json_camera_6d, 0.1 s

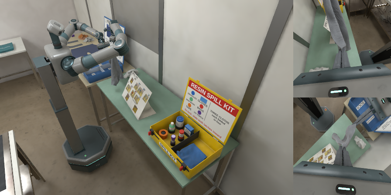R -298 -455 1796, -7 67 73, 32 -68 66, 3. L -399 -422 1972, 41 91 -2, -84 36 -40, 2. Base. Camera 2094, -4 -78 -63
{"right": {"position": [-0.298, -0.455, 1.796], "rotation": [-0.945, -0.280, 0.167, 0.318, -0.683, 0.657], "gripper": 0.003}, "left": {"position": [-0.399, -0.422, 1.972], "rotation": [0.360, -0.179, -0.916, -0.840, 0.364, -0.402], "gripper": 0.002}, "base": [0.000, 0.000, 0.000]}

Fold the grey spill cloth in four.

{"right": {"position": [-0.313, -0.439, 1.794], "rotation": [-0.876, -0.406, 0.260, 0.474, -0.627, 0.618], "gripper": 0.006}, "left": {"position": [-0.423, -0.445, 1.970], "rotation": [0.415, -0.046, -0.909, -0.841, 0.363, -0.402], "gripper": 0.000}, "base": [0.000, 0.000, 0.000]}
